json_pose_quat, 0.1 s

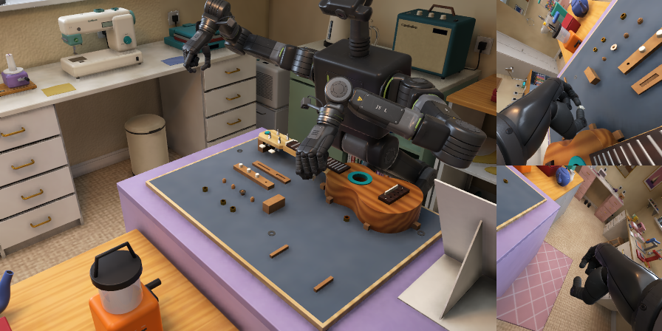R 424 -385 181, 0 0 -100, 100 1 0, 10, tips 18 29 107, 18 65 107, 6 44 74, -10 40 66, -22 39 59. L 511 242 83, 1 24 -97, -100 0 -1, 0, tips 18 -34 106, 19 -56 108, 7 -44 65, -10 -41 58, -22 -41 53. Base. Camera 1245 870 686, -55 -66 -51, -77 64 -1
{"right": {"position": [0.424, -0.385, 0.181], "rotation": [0.001, -0.705, -0.709, -0.001], "gripper": 0.010, "thumb": [0.018, 0.029, 0.107], "index": [0.018, 0.065, 0.107], "middle": [0.006, 0.044, 0.074], "ring": [-0.010, 0.040, 0.066], "little": [-0.022, 0.039, 0.059]}, "left": {"position": [0.511, 0.242, 0.083], "rotation": [0.090, -0.701, 0.703, 0.082], "gripper": 0.000, "thumb": [0.018, -0.034, 0.106], "index": [0.019, -0.056, 0.108], "middle": [0.007, -0.044, 0.065], "ring": [-0.010, -0.041, 0.058], "little": [-0.022, -0.041, 0.053]}, "base": [0.000, 0.000, 0.000]}

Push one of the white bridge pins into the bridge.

{"right": {"position": [0.424, -0.386, 0.181], "gripper": 0.011, "thumb": [0.018, 0.029, 0.106], "index": [0.017, 0.065, 0.107], "middle": [0.006, 0.044, 0.073], "little": [-0.021, 0.039, 0.059]}, "left": {"position": [0.489, 0.305, 0.098], "rotation": [0.088, -0.701, 0.702, 0.084], "thumb": [0.018, -0.037, 0.105], "index": [0.020, -0.051, 0.105], "middle": [0.007, -0.045, 0.064], "little": [-0.022, -0.042, 0.052]}}
